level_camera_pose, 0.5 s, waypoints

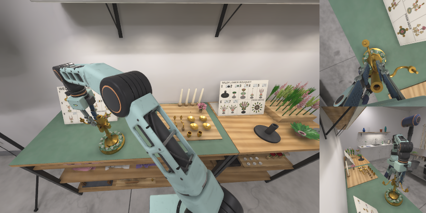R -370 450 411, -1 100 0, 9 0 100, 26. Base. Camera 676, 0 64 77, 100 0 0
R408613353499600500509500600026 B500500500

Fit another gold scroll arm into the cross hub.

R410598353499600500508500600026 B499500500
